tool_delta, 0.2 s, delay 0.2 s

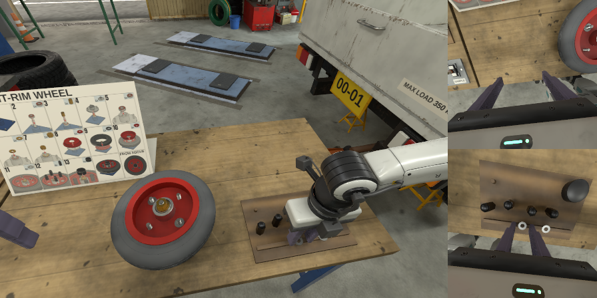R 189 506 181, 0 100 0, 99 0 16, 35. L -398 361 116, 0 100 0, 98 0 17, 104. Base. Camera 1364, 0 72 69, 100 0 0

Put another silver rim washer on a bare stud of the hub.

R500500509500500500477 L500500500 B500500500
